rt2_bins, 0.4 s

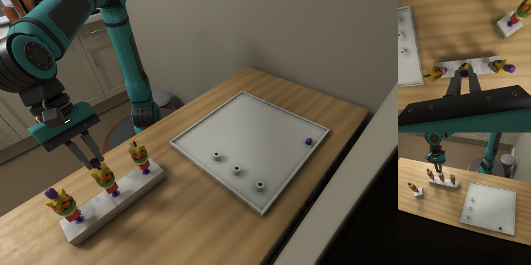R 583 -324 183, 34 7 -94, 19 -98 0, 17. Camera 974 -306 540, -58 42 -70, 63 77 -6

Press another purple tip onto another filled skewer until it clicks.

0 128 128 121 128 129 128 255
